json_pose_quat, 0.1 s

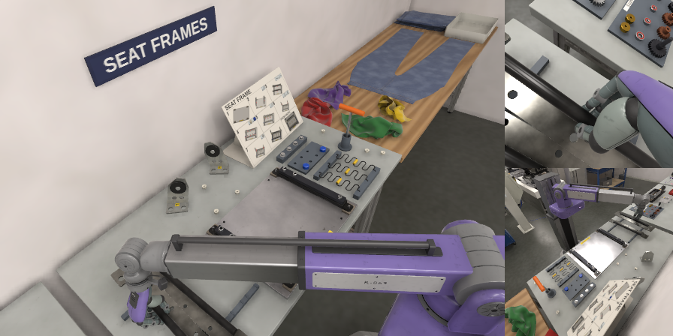R 641 416 80, -19 -42 -89, -1 91 -42, 15, tips 16 34 122, 22 64 123, 5 63 122, -12 61 120, -27 60 108. Base. Camera 163 560 999, 48 -56 -68, -79 -62 -4
{"arm": {"position": [0.641, 0.416, 0.080], "rotation": [0.096, -0.014, -0.972, 0.215], "gripper": 0.015, "thumb": [0.016, 0.034, 0.122], "index": [0.022, 0.064, 0.123], "middle": [0.005, 0.063, 0.122], "ring": [-0.012, 0.061, 0.120], "little": [-0.027, 0.060, 0.108]}, "base": [0.000, 0.000, 0.000]}

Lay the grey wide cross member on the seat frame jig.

{"arm": {"position": [0.647, 0.364, 0.106], "rotation": [0.113, -0.090, -0.968, 0.208], "gripper": 0.000, "thumb": [0.022, 0.076, 0.094], "index": [0.020, 0.036, 0.113], "middle": [0.005, 0.050, 0.117], "ring": [-0.012, 0.053, 0.117], "little": [-0.028, 0.060, 0.108]}}
